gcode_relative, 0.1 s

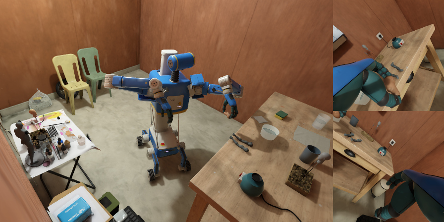R 466 -230 365, 17 4 -98, 97 17 18, 70, tips 15 4 124, 24 89 125, 6 89 125. L 539 192 386, 14 1 -99, -99 -8 -14, 60, tips 15 -9 124, 21 -82 125, 4 -85 125. Base. Camera 1292 -623 1085, -73 34 -59, 35 93 11

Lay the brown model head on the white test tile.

T1 G91 G1 X0.1 Y1.1 Z0.2 A-0.2 B0.0 C0.0 S69.6
T2 G91 G1 X0.1 Y1.1 Z-0.3 A-0.2 B0.0 C0.0 S44.9
M100 (base) 9.8 13.0 2.9
